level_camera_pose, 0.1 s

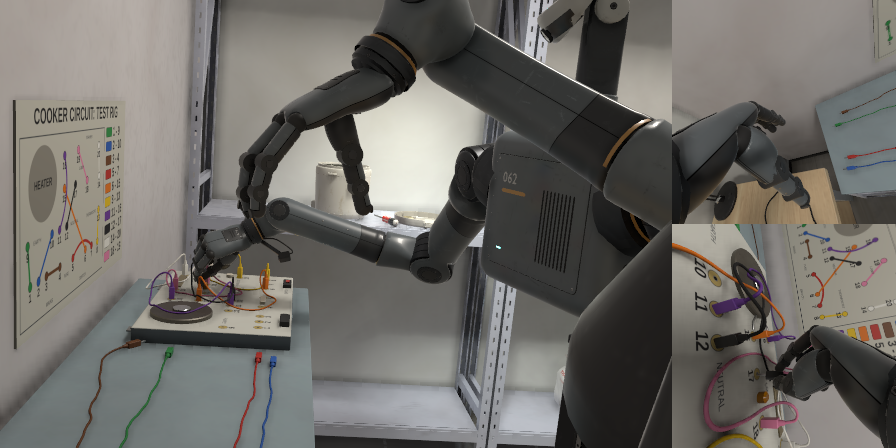R -272 396 1488, -54 79 31, -69 -20 -70, 0, tips 18 36 124, 24 58 125, 6 45 64, -14 43 56. L -20 96 665, 0 100 0, 93 0 36, 96, tips 17 13 122, 29 -106 123, 6 -107 125, -18 -107 121. Base. Camera 468, 1 17 99, 100 -8 0
R432599622446579531431480430000t500500500i500500500m500500500r500500500 L495524416500600500593500536096t500500500i500500500m500500500r500500500 B500500500

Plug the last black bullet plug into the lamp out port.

R432600622t502510497i499491497
